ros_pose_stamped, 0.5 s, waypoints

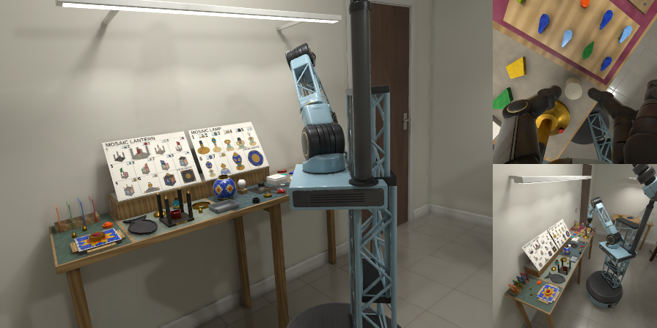R -4 -701 61, -9 -12 -99, -95 30 6, 48, tips 0 -36 176, 30 124 157, 0 35 178, -30 124 157. Base. Camera 64 1252 502, 23 -95 -20, -97 -21 -9
pose: {position: {x: -0.0042, y: -0.7007, z: 0.0613}, orientation: {x: 0.592, y: -0.802, z: 0.018, w: 0.073}}
gripper: {position: 0.0478}
thumb: {thumb_x: 0.0000, thumb_y: -0.0364, thumb_z: 0.1758}
index: {index_x: 0.0303, index_y: 0.1242, index_z: 0.1573}
middle: {middle_x: 0.0000, middle_y: 0.0347, middle_z: 0.1778}
ring: {ring_x: -0.0303, ring_y: 0.1242, ring_z: 0.1573}
base: {forward: 0.0000, left: 0.0000, turn_left: 0.000}

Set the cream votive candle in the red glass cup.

pose: {position: {x: -0.0043, y: -0.7012, z: 0.0479}, orientation: {x: 0.592, y: -0.802, z: 0.019, w: 0.073}}
gripper: {position: 0.0442}
thumb: {thumb_x: 0.0000, thumb_y: -0.0329, thumb_z: 0.1758}
index: {index_x: 0.0303, index_y: 0.1244, index_z: 0.1571}
middle: {middle_x: 0.0000, middle_y: 0.0317, middle_z: 0.1778}
ring: {ring_x: -0.0303, ring_y: 0.1244, ring_z: 0.1571}
